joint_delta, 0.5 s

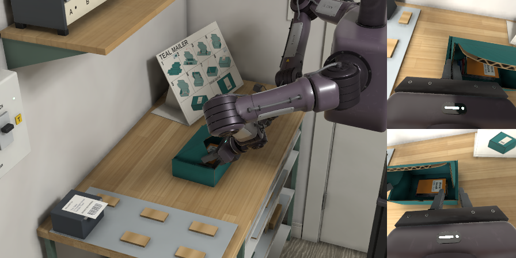R joints 88 33 -138 121 -5 -68 133, 460 -91 112, 77 9 -64, 8 -100 -5, 36. L joints 81 38 -130 115 -4 -69 128, 491 117 100, 78 1 -62, 5 -100 5, 2. Torso joints 848. Base. Camera -167 1568 1199, 37 -76 -53, -90 -43 -1

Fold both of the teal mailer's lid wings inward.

R458705705594259704605529 L493504510496488507498498 B500500500
